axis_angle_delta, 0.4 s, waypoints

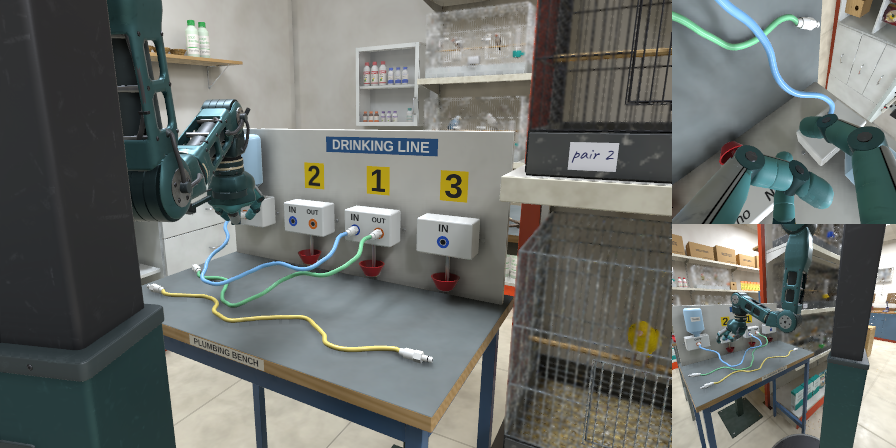R 469 41 1007, 67 21 -71, 67 24 70, 37, tips 0 30 107, 22 13 152, -22 13 153. Base. Camera -443 -371 1236, 95 21 -24, 21 -98 -2

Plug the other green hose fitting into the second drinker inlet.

position: 2.2 8.9 -2.1; rotation: -0.01 0.08 1.00 12.6; gripper: 3.7; index: 0.0 0.0 0.0; middle: 0.0 0.1 -0.1
base: 0.0 0.0 0.0
